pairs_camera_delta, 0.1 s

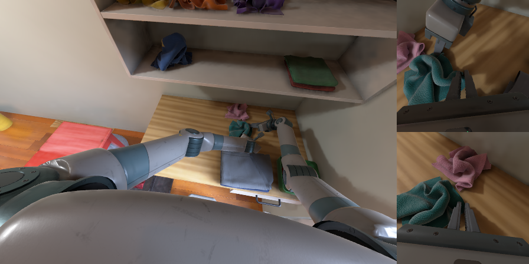R 407 -51 1000, -30 -3 95, 90 -33 27, 11. L 379 63 929, 46 -3 89, 68 65 -33, 11. Base. Head 10 58. Camera 1642, 0 -53 -85

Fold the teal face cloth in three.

R: position x=-3 y=+4 z=+3 rotation rx=-0.6 ry=+0.2 rz=-0.1 grip=-2 | L: position x=-3 y=-1 z=+5 rotation rx=-0.3 ry=-0.3 rz=-0.4 grip=-3 | base forward=+0 left=+0 turn_left=+0.0
